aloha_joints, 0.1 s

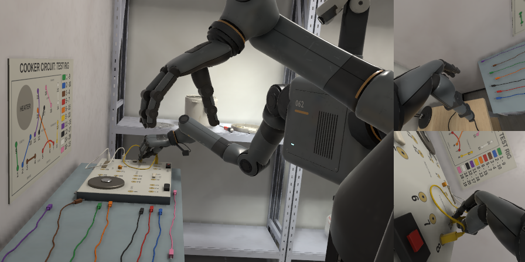R joints -5 31 62 83 66 -57 -79, 362 -781 56, 42 -46 -78, 90 11 41, 0, tips 9 41 121, 24 55 125, 6 45 63, -14 43 56. L joints 63 71 -31 124 71 -97 60, 547 186 372, 0 0 -100, -100 0 0, 96, tips 17 13 122, 29 -106 123, 6 -107 125, -18 -107 121. Torso joints 689. Base. Camera 769 811 468, -37 -91 -17, -93 36 8
[1.107, 1.233, -0.540, 2.171, 1.241, -1.693, 1.051, 1.00, 0.017, 0.013, 0.122, 0.029, -0.106, 0.123, 0.006, -0.107, 0.125, -0.018, -0.107, 0.121, -0.088, 0.535, 1.080, 1.452, 1.153, -0.988, -1.372, 0.00, 0.009, 0.041, 0.121, 0.024, 0.055, 0.125, 0.006, 0.045, 0.063, -0.014, 0.043, 0.056, 0.689, 0.000, 0.000, 0.000]

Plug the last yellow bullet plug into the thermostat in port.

[1.112, 1.229, -0.543, 2.169, 1.240, -1.697, 1.052, 1.00, 0.017, 0.013, 0.122, 0.029, -0.106, 0.123, 0.006, -0.107, 0.125, -0.018, -0.107, 0.121, -0.089, 0.538, 1.081, 1.443, 1.156, -0.990, -1.378, 0.00, 0.018, 0.056, 0.115, 0.022, 0.034, 0.115, 0.006, 0.045, 0.063, -0.013, 0.043, 0.056, 0.689, 0.000, 0.000, 0.000]
